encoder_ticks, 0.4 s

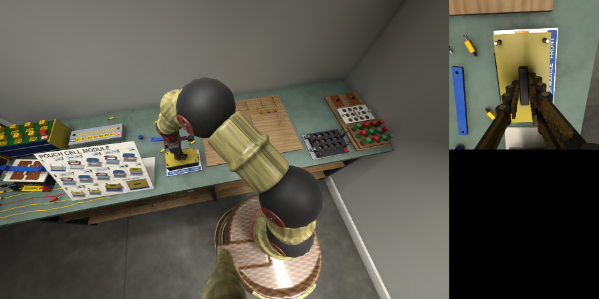R joints -42 22 37 87 2 33 -56, 451 390 89, 0 2 -100, -99 -11 0, 15. Torso joints 272. Camera 39 195 941, 45 -5 -89, -9 -100 1
1569,2294,2474,3036,2070,2421,1411,15,272

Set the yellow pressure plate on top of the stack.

1562,2302,2471,3029,2051,2434,1428,26,272
